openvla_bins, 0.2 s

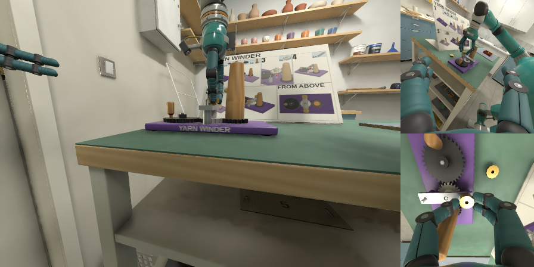R 33 -88 324, 1 98 18, 20 -18 96, 24, tips 0 -23 146, 12 18 146, -12 18 147. L -301 -153 214, 95 2 30, 30 -17 -94, 126, tips 0 75 145, 12 -74 147, -12 -74 147. Base. Camera 43, 0 -98 -18

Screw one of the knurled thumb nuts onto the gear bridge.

128 128 128 128 91 121 30 128 132 128 128 127 128 128 127 128 128 128 128 128 128 128 255 128 128 128 128 128 128 128 128 128 128 128 128
